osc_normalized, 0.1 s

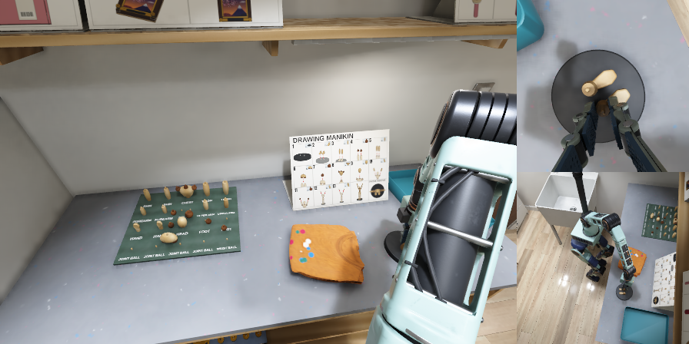R 471 -336 831, 1 -18 -98, -100 1 -1, 18. Base. Head 3 39. Camera 5 139 1492, 78 4 -63, 5 -100 0

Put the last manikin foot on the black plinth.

[0.000, 0.000, 0.000, 0.000, 0.000, 0.000, 0.56, 0.000, 0.000, 0.000, 0.000, 0.000]
